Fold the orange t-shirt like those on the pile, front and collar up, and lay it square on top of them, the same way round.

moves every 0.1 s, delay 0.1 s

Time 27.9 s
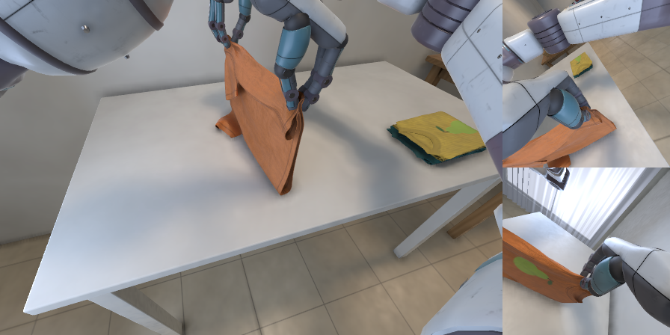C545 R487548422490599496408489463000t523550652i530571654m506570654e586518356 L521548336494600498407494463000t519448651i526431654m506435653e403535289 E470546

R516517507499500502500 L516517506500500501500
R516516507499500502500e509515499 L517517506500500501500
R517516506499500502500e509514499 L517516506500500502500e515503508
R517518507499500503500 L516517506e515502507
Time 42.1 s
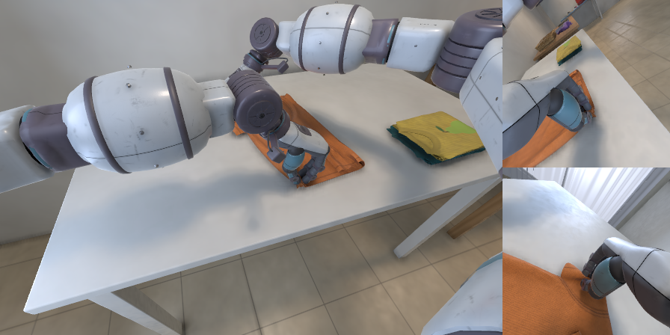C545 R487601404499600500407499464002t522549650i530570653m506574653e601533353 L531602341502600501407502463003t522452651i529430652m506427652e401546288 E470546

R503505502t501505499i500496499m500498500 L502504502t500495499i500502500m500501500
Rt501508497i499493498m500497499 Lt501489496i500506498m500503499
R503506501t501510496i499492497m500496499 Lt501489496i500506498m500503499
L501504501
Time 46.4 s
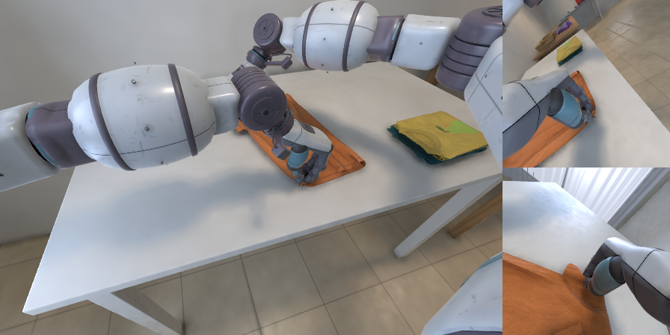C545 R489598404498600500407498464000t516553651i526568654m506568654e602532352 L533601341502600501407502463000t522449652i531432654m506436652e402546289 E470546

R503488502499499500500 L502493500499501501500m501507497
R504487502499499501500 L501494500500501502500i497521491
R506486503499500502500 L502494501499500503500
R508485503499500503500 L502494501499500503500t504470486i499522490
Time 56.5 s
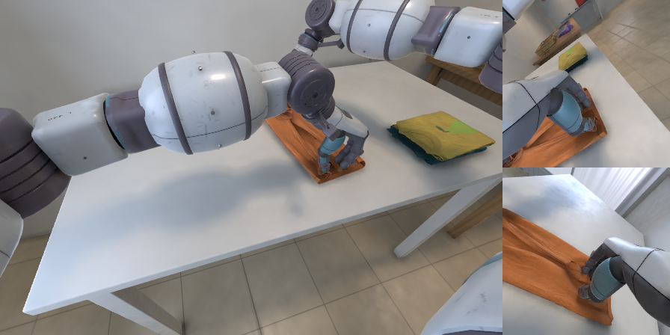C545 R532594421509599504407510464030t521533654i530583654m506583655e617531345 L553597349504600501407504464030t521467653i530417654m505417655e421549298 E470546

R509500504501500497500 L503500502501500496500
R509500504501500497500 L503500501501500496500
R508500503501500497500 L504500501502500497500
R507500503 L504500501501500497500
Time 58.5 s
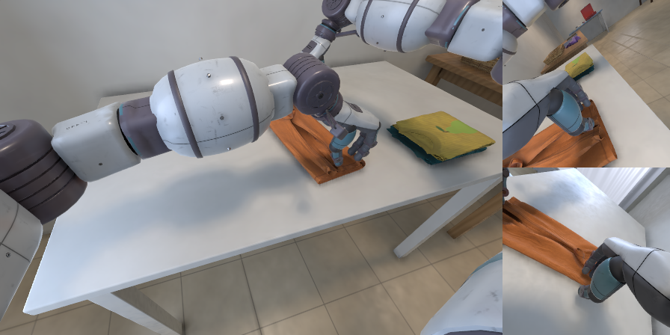C545 R547589427514599506408515464030t521533654i530583654m506583655e620529343 L561594352514599505408514464030t521467653i530417654m505417655e424554299 E470546

R501488501499500503500 L502488501499500502500e504478504
R502490500499500502500 L501489500e502477503
R501490500499500502500 L500490500500500502500e502479502
R500493500 L500493500e503486502
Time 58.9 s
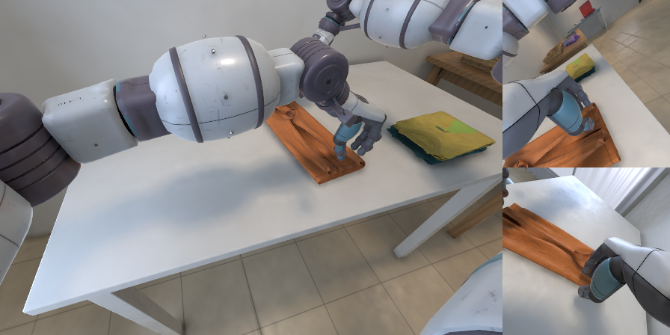C545 R548586427511599505408512464030t521533654i530583654m506583655e620529343 L562590352511599504407512464030t521467653i530417654m505417655e426545300 E470546

L500495500e501493501
R500499501 L500498500499500500500e500498500
hold
hold
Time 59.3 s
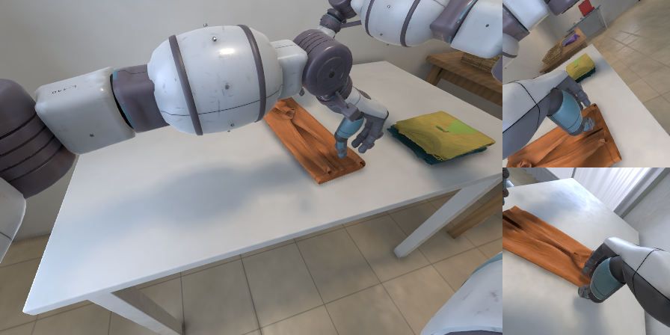C545 R548584427510599504407510464030t521533654i530583654m506583655e620528343 L562588352510599503407510464030t521467653i530417654m505417655e426541300 E470546

hold
R498500499 L500500500500499500500
R496499498500500501500 L499500500500498500500
R494498497499500502500 L498500500500496500500
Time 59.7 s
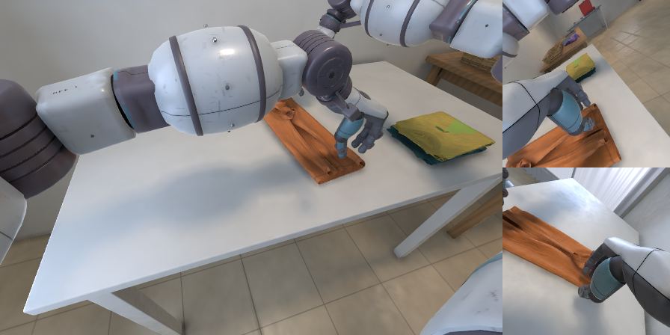C545 R547584427510599504407510464030t521533654i530583654m506583655e620528343 L562588352510599503408510463030t521467653i530417654m505417655e426541300 E470546

R492497496499500503500 L496500499499494499500t500501500i500499500m500499500
R488497495498500504500 L495500499499492499500
R484497494498500505500 L494500499499490500500
R481497492498500506500 L493499498498488500500
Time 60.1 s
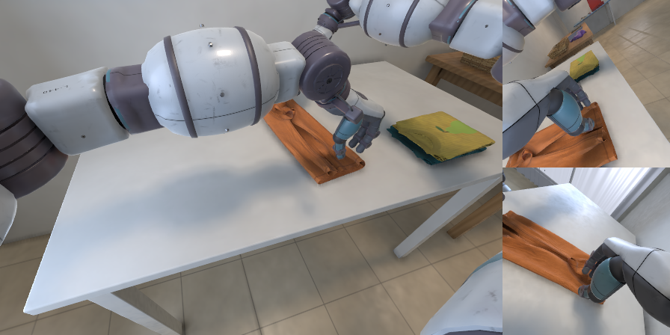C545 R544583425506600502407506464030t521533654i530583654m506583655e620528343 L560588352510599503411511456031t521467653i530416654m505416655e424540300 E470546

R481498492498500506500 L492500497498486499500t500501500i500499500m500499500e491491497
R481498492497500507500 L492500498498485499500
R480499492497500507500 L492500498498485499500
R481500492497500507500 L491500498498485499500
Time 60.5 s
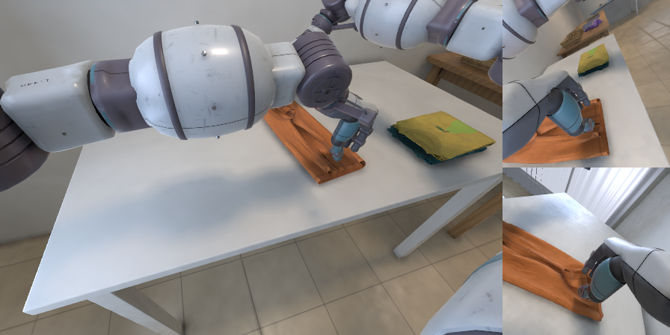C545 R534581421496600498407495464030t521533654i530583654m506583655e619529343 L557587351511599502423510437033t521468653i530415654m505415655e421537299 E470546

R481502492498500506500 L491500498498485500500t501501500m500499500
R480503492498500506500 L491500498497484500500
R479504492498500506500 L492500498498484499500t500501500i500499500e498495499
R481506492498500506500 L492500497498485499500t500501500
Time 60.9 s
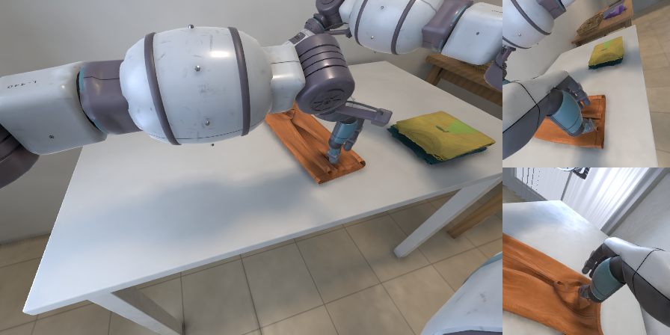C545 R526582418487599495408486464030t521533654i530583654m506583655e619531344 L553587350511599501439508421034t521469653i530415654m505414655e419536298 E470546

R482507493498500506500 L492499497498485500500
R485508494498500506500 L491500498498485500500
R487509495498500505500e498512502 L492500498498485500500t500501500i500499500m501499500
R491510497498500504500e498510502 L491500498498485500500
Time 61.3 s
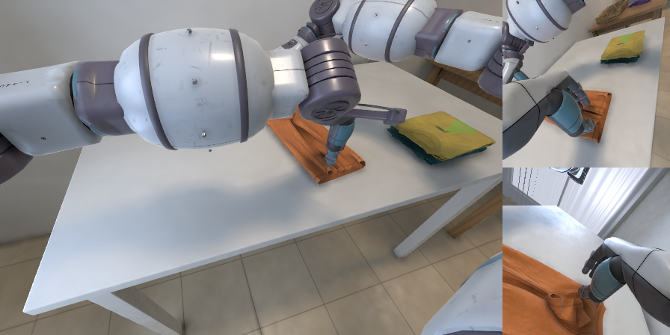C545 R518585415480598492409478464030t521533654i530583654m506583655e618533344 L549587349512599501458506409035t521470653i530414654m505414655e418535297 E470546

R493511498499500503500 L492500498497485499500t500501500m500499500
R495511498499500502500 L492500498498485499500t500501500e504496501
R496512497499500502500 L492500498498485500500
R497512498 L493500498498487500500
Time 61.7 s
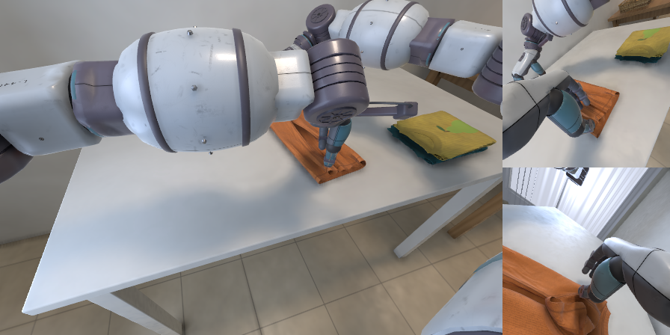C545 R515589414476597490410474465030t521533654i530583654m506583655e617536345 L546587348514599501479503402037t521471653i530413654m506413655e419535298 E470546

R499512499500500501500 L494501498498489500500t500501500i500499500m500499500
R500508501500500501500 L495500498498491500500
R502505501 L496500499499493500500
R506504502 L498500499499495501500
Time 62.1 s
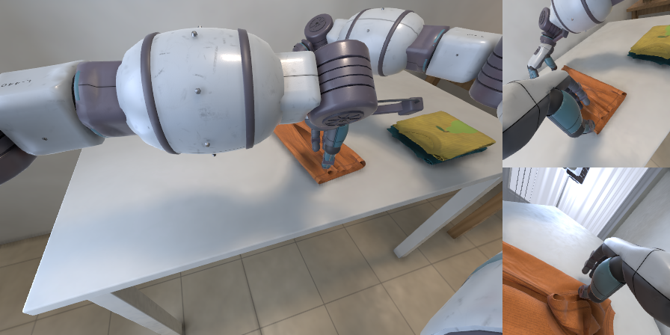C545 R515593414474596490411473465030t521533654i530583654m506583655e617537345 L544587347515599500495501400039t521471653i530413655m506412655e420535298 E470546

R509503503 L498500499500497501500
R511502504
R512502505
R511501505
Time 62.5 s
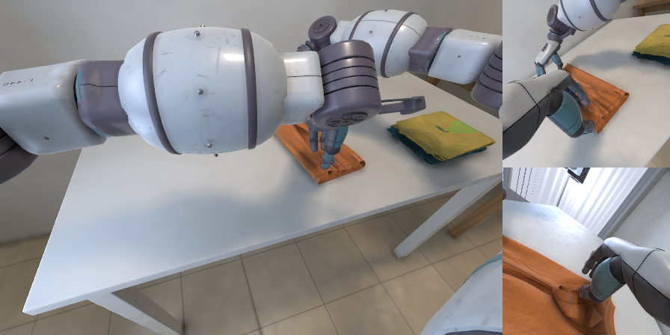C545 R518594415474596490411472465030t521533654i530583654m506583655e618538344 L543587347514599501498501400039t521471653i530412655m506412655e420535298 E470546

R510501504
R510500504
R510500504
R510499504
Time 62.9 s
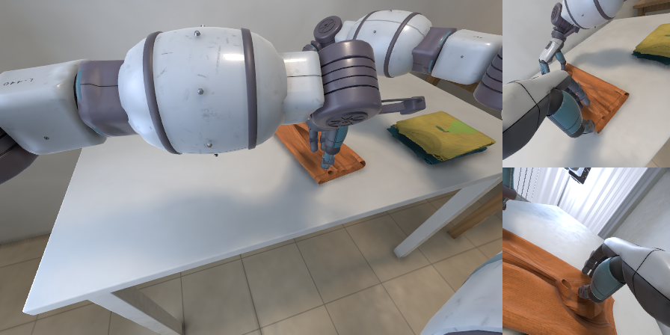C545 R522595417474596490411472465030t521533654i530583654m506583655e619538344 L543587347514599501498501400039t521471653i530412655m506412655e421535298 E470546

R510500504
R511500504
R511500504
R510499504
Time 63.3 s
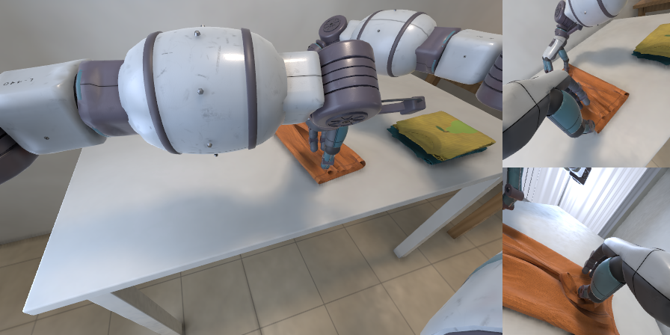C545 R527595418474596490411472465030t521533654i530583654m506583655e620538343 L543587347514599501498501400039t521471653i530412655m506412655e421535298 E470546

R510499504
R510500504
R511500504
R511500505e501504499
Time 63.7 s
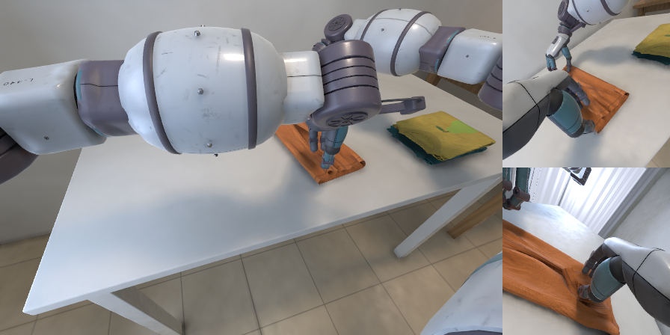C545 R531594420474596490411472465030t521533654i530583654m506583655e620538343 L543587347514599501498501400039t521471653i530412655m506412655e421535298 E470546

R510499505
R510500504
R510500504
R510500504
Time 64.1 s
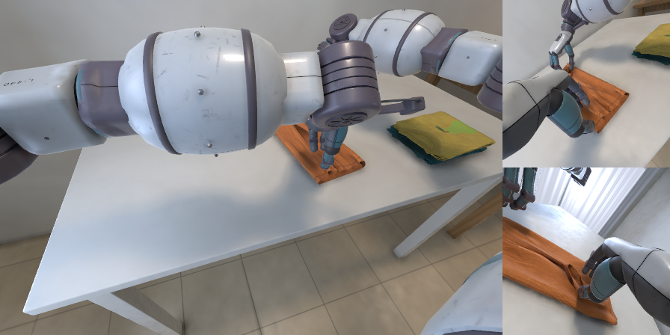C545 R536594422474596490411472465030t521533654i530583654m506583655e621539343 L543587347514599501498501400039t521471653i530412655m506412655e421535298 E470546

R509499504
R509498503
R509498503
R509497504500500499500
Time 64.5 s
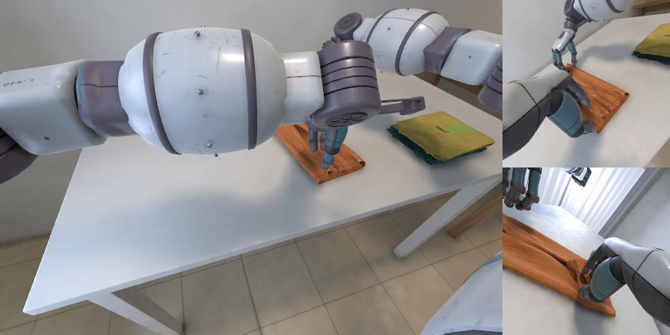C545 R540594423474596490411472465030t521533654i530583654m506583655e621539343 L543587347514599500498501400039t521471653i530412655m506412655e421535298 E470546

R509495504
R507494503500500499500
R506494502
R504493501501500498500
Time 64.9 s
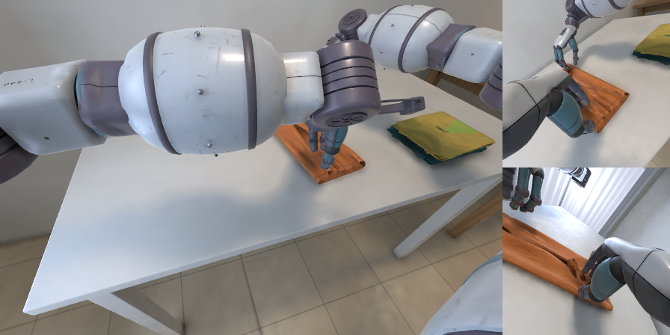C545 R543592425475596490410473465030t521533654i530583654m506583655e621538343 L543587347514599500498501400039t521471653i530412655m506412655e421535298 E470546

R502492501501500497500
R501489501501500496500
R500488500501500496500
R500487500502500497500
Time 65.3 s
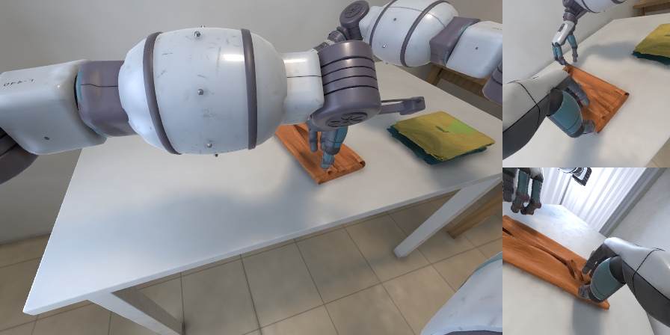C545 R544588425479597492409478464030t521533654i530583654m506583655e621536343 L543587347514599500498501400039t521471653i530412655m506412655e421535298 E470546

R501488500501500498500
R501489500501500498500
R500492500500500498500
R499495500
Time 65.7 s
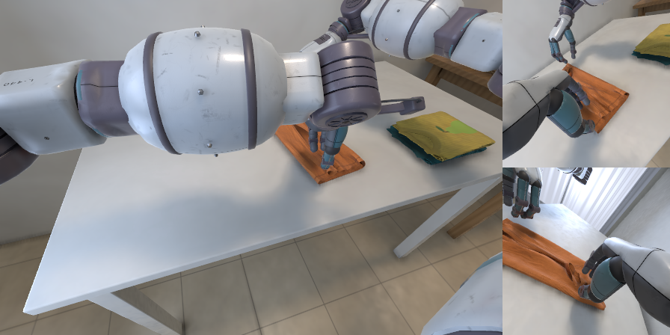C545 R545583425483598493409481464030t521533654i530583654m506583655e622534342 L543587347514599500498501400039t521471653i530412655m506412655e420535298 E470546

R499497500500500499500
R500499500
hold
hold
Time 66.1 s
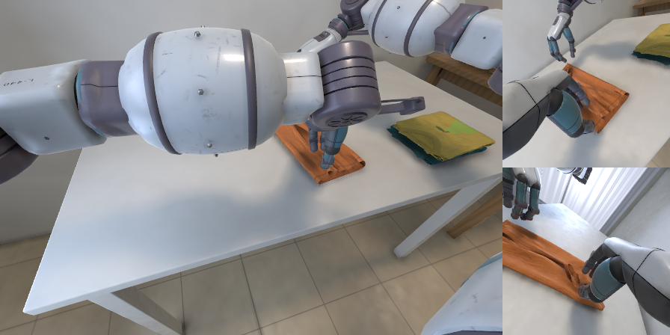C545 R545582425484598493408482464030t521533654i530583654m506583655e621533342 L543587347514599501498501400039t521471653i530412655m506412655e421535298 E470546

R500500500
R502499499500501499500
R506498497500502498500
R510496494500503497500
R514494492499504496500
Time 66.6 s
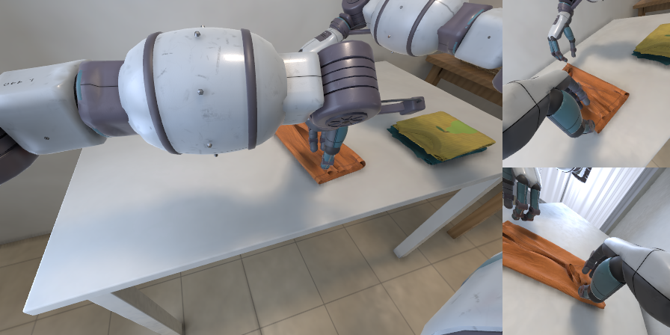C545 R546582425485599494408484466030t521533654i530583654m506583655e623532342 L543587347514599500498501400039t521471653i530412655m506412655e421535298 E470546

R519493489498505494500
R522493486498507493500
R525494484498508493500
R527493481498510492500
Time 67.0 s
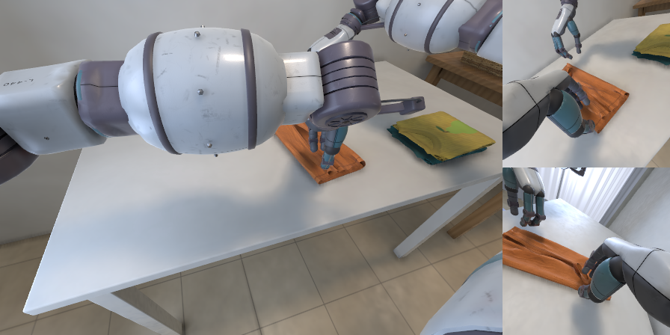C545 R555579420494600493404492474030t521533654i530583654m506583655e629531337 L543587347514599500498501400039t521471653i530412655m506412655e421535298 E470546

R528494478498511492500
R529495475498512491500
R529497473498513492500
R527498470499515492500
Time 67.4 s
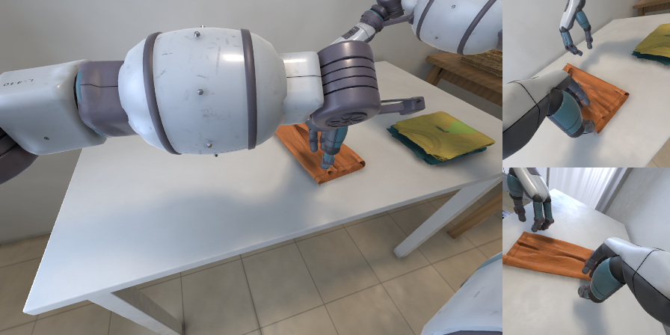C545 R567577410505599490401504491030t521533654i530583654m506583655e641531327 L543587347514599500498501400039t521471653i530412655m506412655e420535298 E470546

R526500468499516493500
R523502467499516494500
R520505466499516495500
R515507465499517496500e524520463 Le501500500
